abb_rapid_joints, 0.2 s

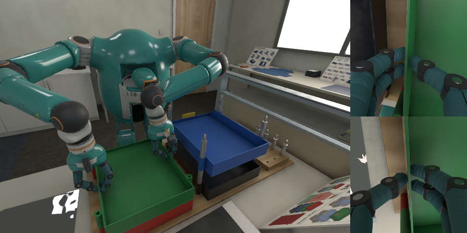R joints 83 55 -71 82 88 -80 -53, 545 -206 100, -2 7 -100, -13 99 7, 2, tips 0 -10 146, 12 9 147, -12 9 147. L joints 98 28 -84 83 -94 89 -7, 472 28 100, -1 20 -98, 12 -97 -20, 0, tips 0 9 146, 12 -8 148, -12 -8 148. Torso joints 459. Base. Camera 947 -125 516, -83 32 -46, 35 94 2
T_ROB_R: MoveAbsJ [83.2,54.6,-70.7,82.2,88.3,-79.9,-52.7], vmax, fine, tool0;
T_ROB_R: g_MoveTo 1.7;
T_ROB_R: Set_thumb [0.0,-9.8,145.5];
T_ROB_R: Set_index [11.5,9.4,146.8];
T_ROB_R: Set_middle [-11.5,8.6,147.4];
T_ROB_L: MoveAbsJ [97.6,28.3,-84.0,83.0,-94.4,89.2,-7.5], vmax, fine, tool0;
T_ROB_L: g_MoveTo 0.0;
T_ROB_L: Set_thumb [0.0,8.9,146.4];
T_ROB_L: Set_index [11.5,-8.0,147.8];
T_ROB_L: Set_middle [-11.5,-8.0,147.5];
Set_torso [458.7];
Set_base [0.0,0.0,0.0];

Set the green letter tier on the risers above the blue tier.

T_ROB_R: MoveAbsJ [83.2,54.7,-70.7,82.2,88.3,-79.9,-52.6], vmax, fine, tool0;
T_ROB_R: g_MoveTo 0.0;
T_ROB_R: Set_thumb [0.0,-7.8,145.5];
T_ROB_R: Set_index [11.5,4.4,146.8];
T_ROB_R: Set_middle [-11.5,7.6,146.4];
T_ROB_L: Set_thumb [0.0,-14.1,132.4];
T_ROB_L: Set_index [11.5,11.0,137.8];
T_ROB_L: Set_middle [-11.5,10.0,137.5];
Set_base [0.2,0.0,0.0];
